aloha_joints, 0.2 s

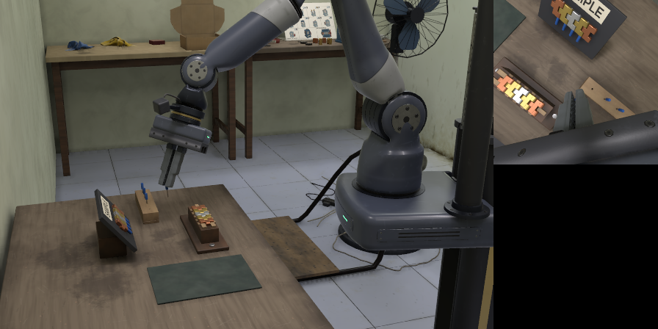R joints -9 33 92 23 36 -78, 553 131 90, 31 28 -91, 91 -36 20, 4. Torso joints 455. Camera 454 1231 490, -5 -95 -32, -100 6 0
[-0.159, 0.573, 1.614, 0.403, 0.626, -1.362, 0.04, 0.455]

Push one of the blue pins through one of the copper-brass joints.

[-0.261, 0.545, 1.616, 0.091, 0.717, -1.399, 0.01, 0.455]
